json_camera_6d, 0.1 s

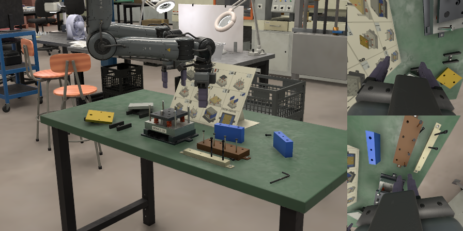R 109 -45 1679, 2 96 28, -22 28 -93, 16. L 3 -141 2043, 2 96 28, -90 14 -40, 80. Base. Camera 622, -2 -96 -29
{"right": {"position": [0.109, -0.045, 1.679], "rotation": [0.976, 0.043, -0.215, -0.219, 0.282, -0.934], "gripper": 0.016}, "left": {"position": [0.003, -0.141, 2.043], "rotation": [0.426, 0.250, -0.870, -0.905, 0.135, -0.404], "gripper": 0.080}, "base": [0.000, 0.000, 0.000]}

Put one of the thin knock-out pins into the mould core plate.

{"right": {"position": [0.109, -0.042, 1.680], "rotation": [0.976, 0.043, -0.215, -0.219, 0.281, -0.934], "gripper": 0.024}, "left": {"position": [0.003, -0.141, 2.043], "rotation": [0.426, 0.249, -0.870, -0.904, 0.136, -0.404], "gripper": 0.080}, "base": [0.000, 0.000, 0.000]}
